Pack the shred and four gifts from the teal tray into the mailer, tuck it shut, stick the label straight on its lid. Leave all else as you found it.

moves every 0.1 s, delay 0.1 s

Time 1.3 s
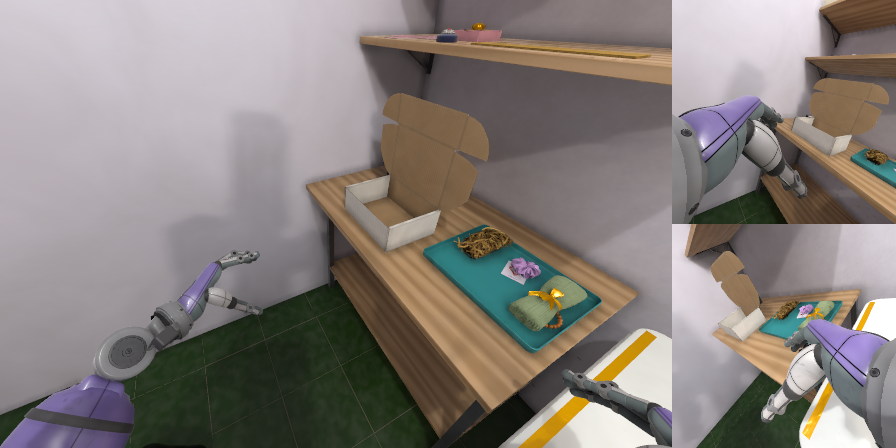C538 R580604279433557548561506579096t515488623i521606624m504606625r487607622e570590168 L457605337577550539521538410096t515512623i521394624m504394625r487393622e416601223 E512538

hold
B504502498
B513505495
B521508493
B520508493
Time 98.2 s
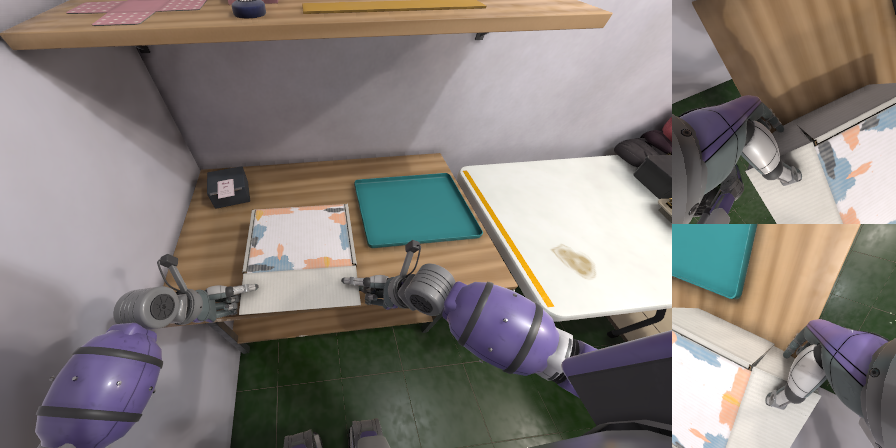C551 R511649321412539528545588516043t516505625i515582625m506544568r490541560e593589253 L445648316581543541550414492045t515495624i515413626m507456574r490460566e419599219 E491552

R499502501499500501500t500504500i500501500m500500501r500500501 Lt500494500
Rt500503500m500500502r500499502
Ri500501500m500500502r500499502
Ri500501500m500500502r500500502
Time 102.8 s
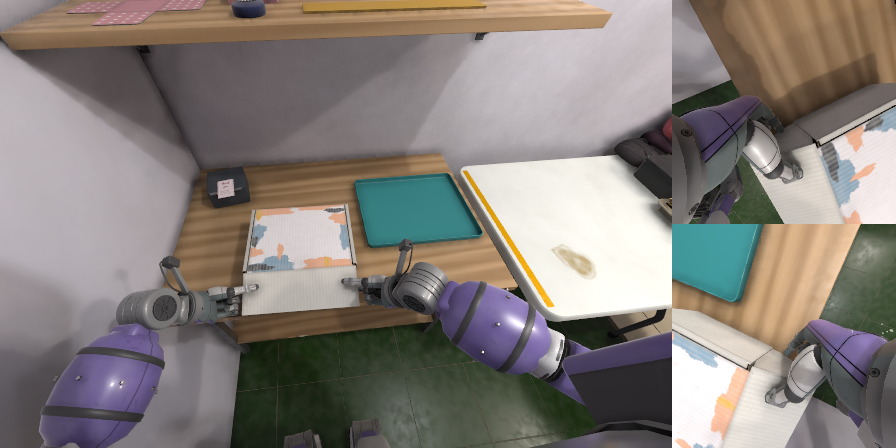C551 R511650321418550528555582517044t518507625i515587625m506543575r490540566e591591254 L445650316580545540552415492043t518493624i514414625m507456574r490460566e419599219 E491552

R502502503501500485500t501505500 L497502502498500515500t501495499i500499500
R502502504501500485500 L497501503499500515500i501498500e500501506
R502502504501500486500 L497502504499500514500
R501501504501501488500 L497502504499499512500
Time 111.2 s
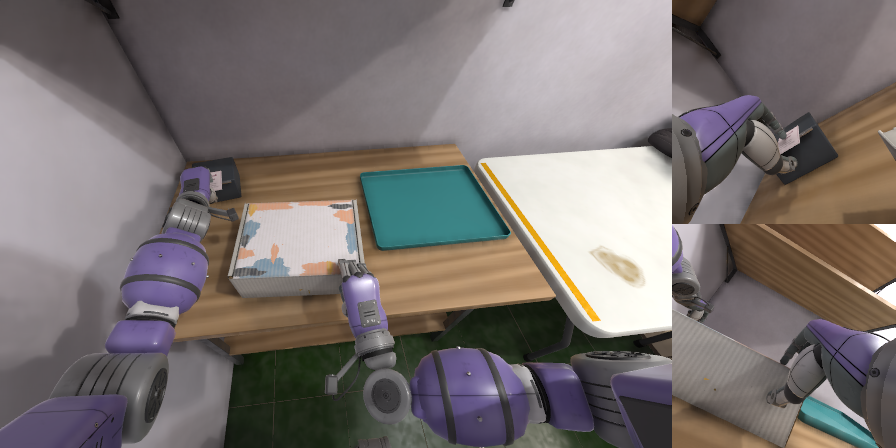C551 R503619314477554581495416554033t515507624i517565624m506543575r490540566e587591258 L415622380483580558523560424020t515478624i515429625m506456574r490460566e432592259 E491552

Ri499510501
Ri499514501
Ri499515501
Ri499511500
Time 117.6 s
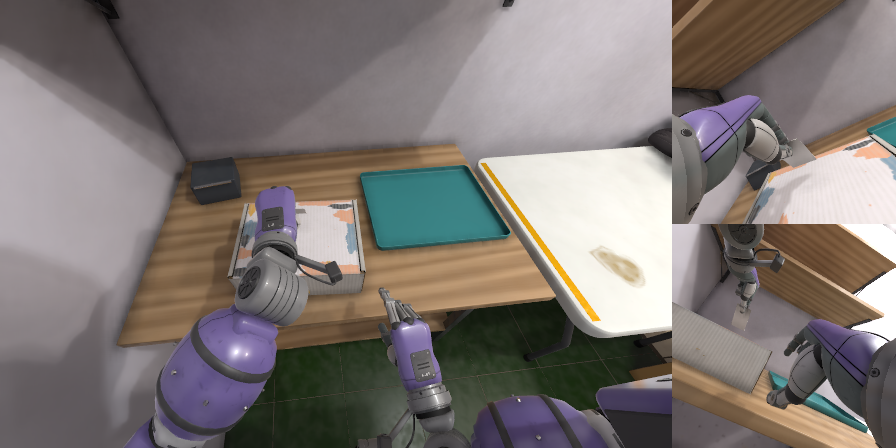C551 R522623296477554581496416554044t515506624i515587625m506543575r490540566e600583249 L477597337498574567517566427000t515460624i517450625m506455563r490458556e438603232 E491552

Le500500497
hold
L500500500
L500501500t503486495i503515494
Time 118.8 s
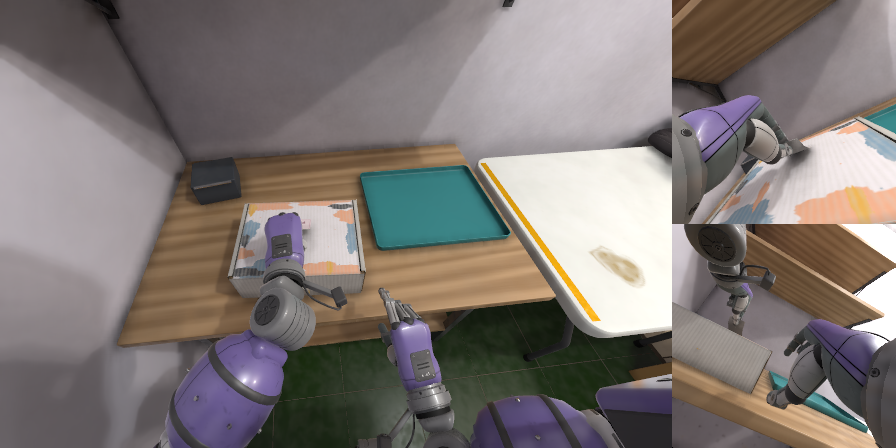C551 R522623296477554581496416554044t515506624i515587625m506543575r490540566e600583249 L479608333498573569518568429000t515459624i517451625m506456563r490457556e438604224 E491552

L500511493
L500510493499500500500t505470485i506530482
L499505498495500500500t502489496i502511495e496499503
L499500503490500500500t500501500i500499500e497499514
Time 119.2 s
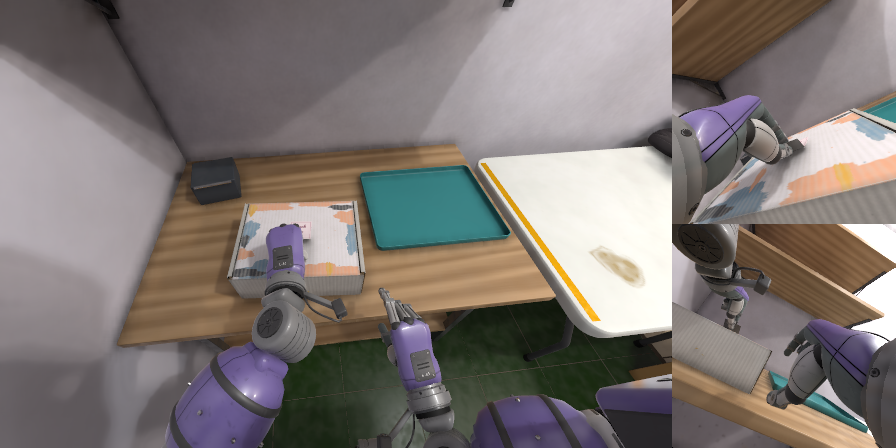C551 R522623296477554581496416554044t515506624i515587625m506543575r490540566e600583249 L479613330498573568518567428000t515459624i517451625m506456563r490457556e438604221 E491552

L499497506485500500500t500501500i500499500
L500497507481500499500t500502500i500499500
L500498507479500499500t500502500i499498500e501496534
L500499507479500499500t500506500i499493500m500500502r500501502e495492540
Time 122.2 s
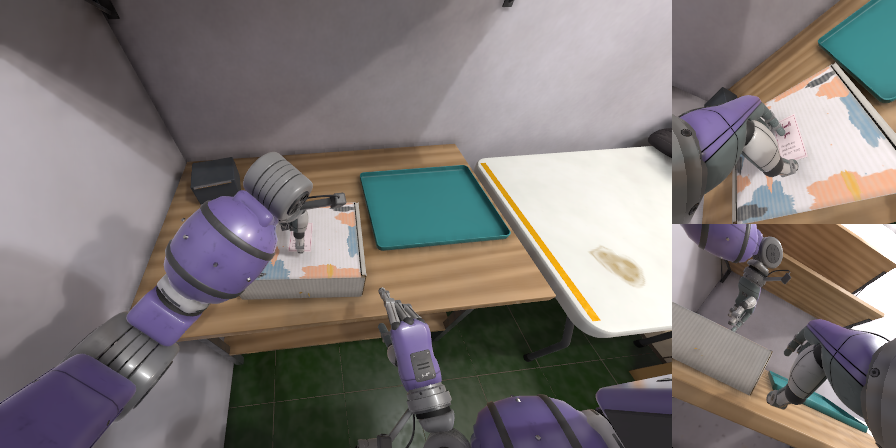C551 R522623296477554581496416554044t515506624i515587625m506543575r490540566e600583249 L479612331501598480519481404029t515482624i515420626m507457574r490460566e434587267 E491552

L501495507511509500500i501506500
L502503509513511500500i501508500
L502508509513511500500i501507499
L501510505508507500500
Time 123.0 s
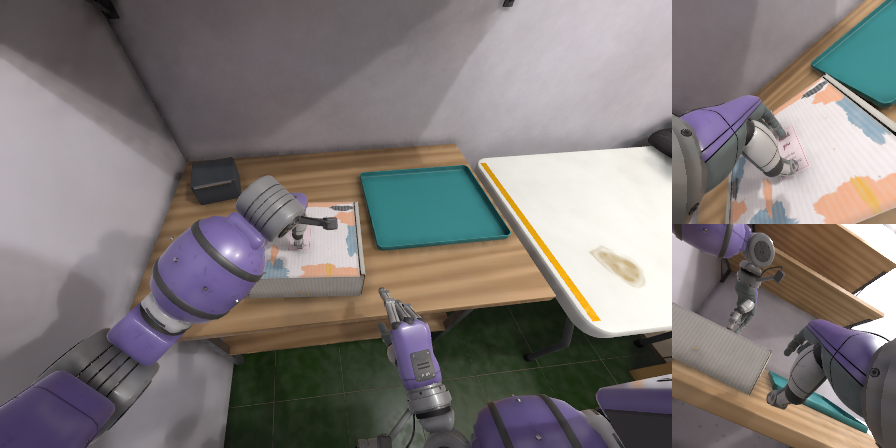C551 R522623296477554581496416554044t515506624i515587625m506543575r490540566e600583249 L480614336499600500502500400027t515482624i515425625m507457574r490460566e428589262 E491552

L500505499500500500500t501490499i501510499m500500497r500500498
Lt501483497i502516497r500500497
Lt502485498i502512498m500500497r500500497
L499504501t501504501i499490502m500500502r500500502
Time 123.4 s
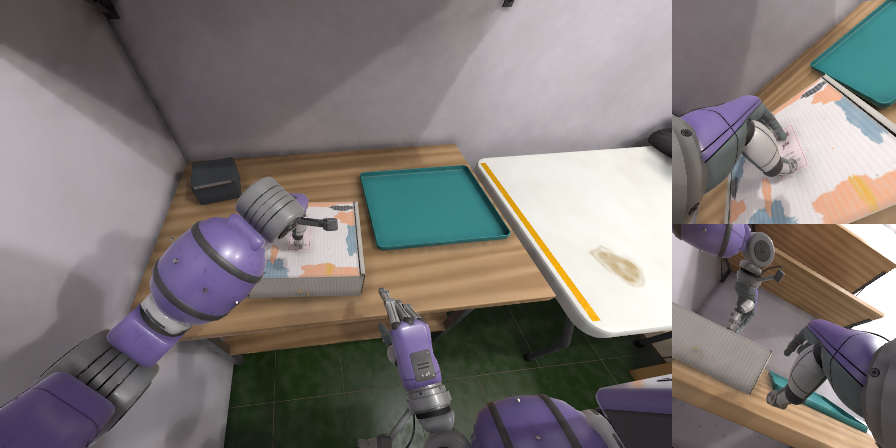C551 R522623296477554581496416554044t515506624i515587625m506543575r490540566e600583249 L480614336499600500502500400017t514478624i516434624m507457571r490460564e428589262 E491552

L499495501t500511502e497497502
L500487497502500500500i499490502e496496503
L502481487508500500500t500510500i500491500m500500502
L505480474514500500500t500510500i500489500
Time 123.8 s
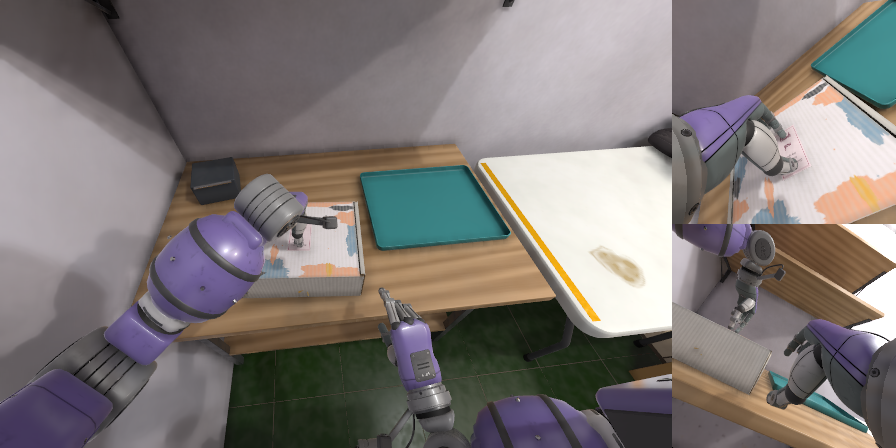C551 R522623296477554581496416554044t515506624i515587625m506543575r490540566e600583249 L480612335499600501502501400025t515481625i515426626m507457573r490460566e427588262 E491552

L507480462520500500500t500512500i500486500
L508481455524500501500
L509481453526499501500e488513460
L510481454525499500500e490510462
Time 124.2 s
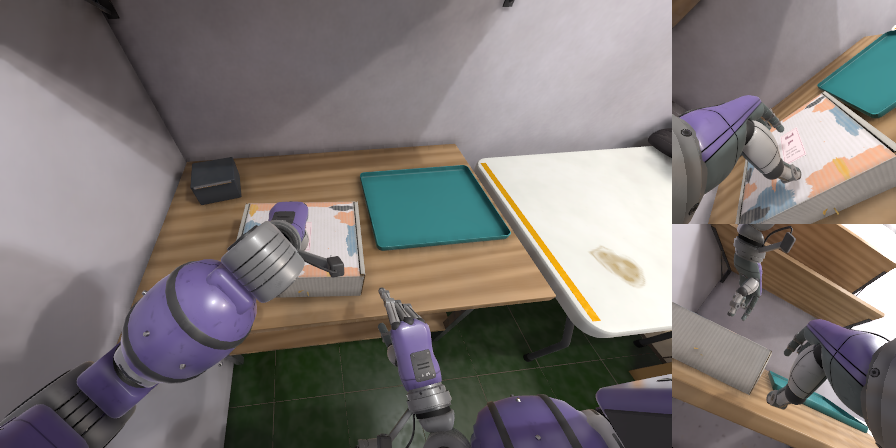C551 R522623296477554581496416554044t515506624i515587625m506543575r490540566e600583249 L482603322499596527502527404045t515494625i515412626m507457575r490460566e422593251 E491552

L508484461521500500500
L506488471516500500500
L503494485509500501500
hold
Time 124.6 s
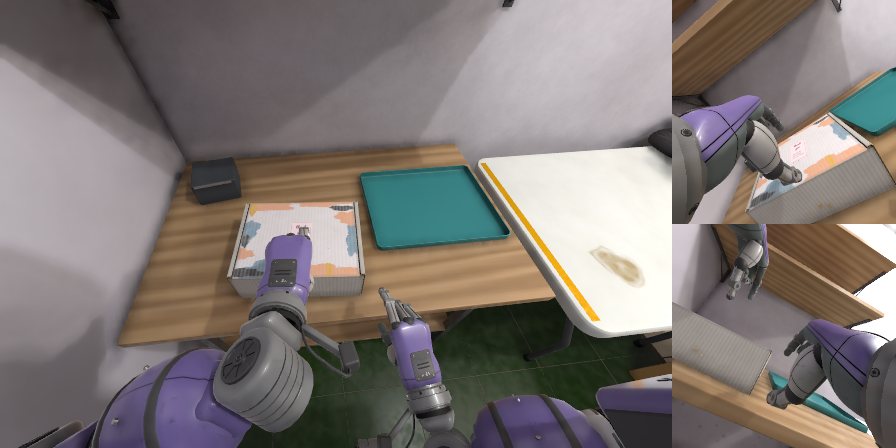C551 R522623296477554581496416554044t515506624i515587625m506543575r490540566e600583249 L485596307499584555502555417047t515496625i515411626m507457575r490460566e419596237 E491552

L500500500
hold
hold
hold
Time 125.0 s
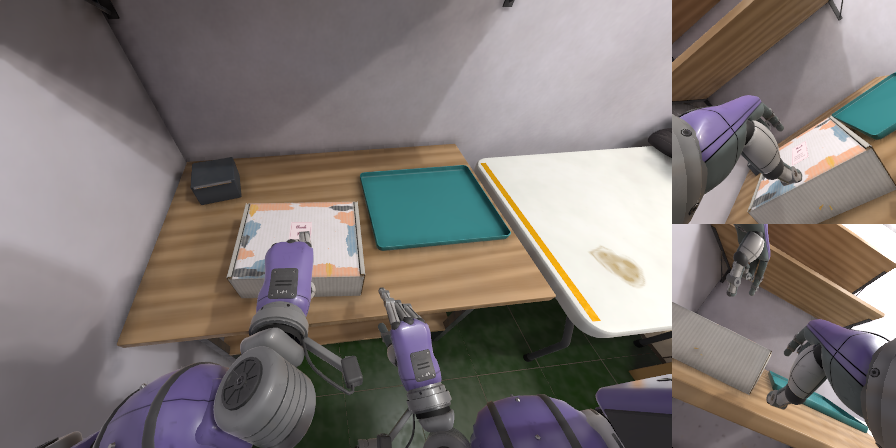C551 R522623296477554581496416554044t515506624i515587625m506543575r490540566e600583249 L486595306498582557502557418047t515496625i515411626m507457575r490460566e419597236 E491552

hold
hold
hold
hold
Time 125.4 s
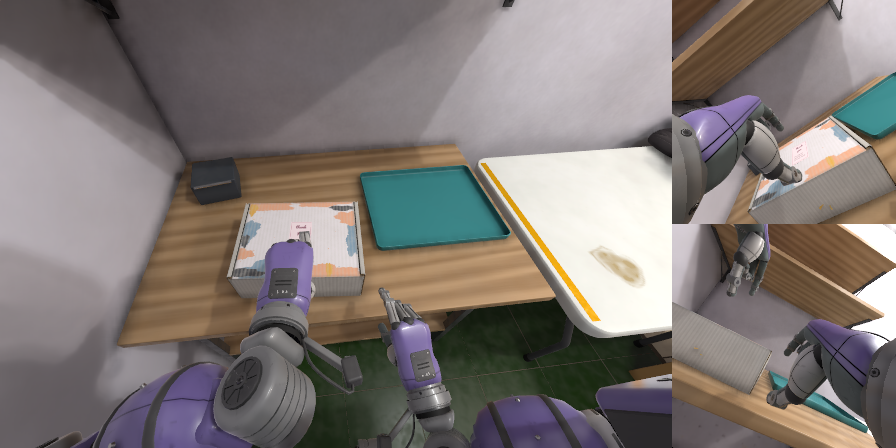C551 R522623296477554581496416554044t515506624i515587625m506543575r490540566e600583249 L486595306498582557502557418047t515496625i515411626m507457575r490460566e419597236 E491552

hold
hold
hold
hold
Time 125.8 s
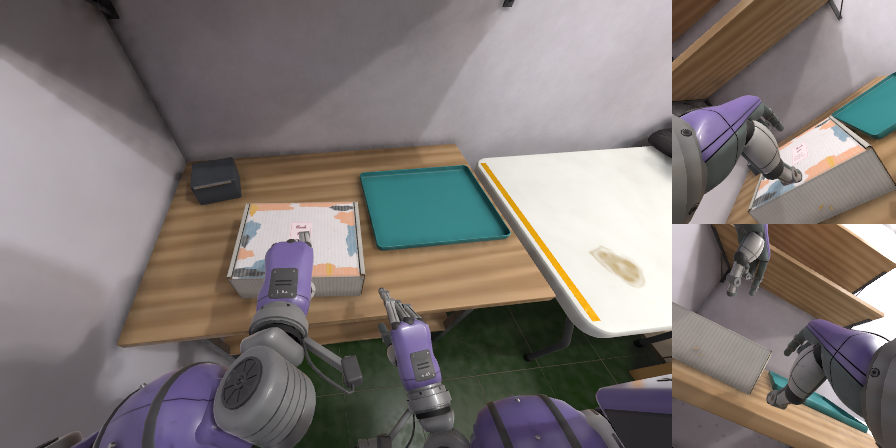C551 R522623296477554581496416554044t515506624i515587625m506543575r490540566e600583249 L486595306498582557502557418047t515496625i515411626m507457575r490460566e419597236 E491552

done
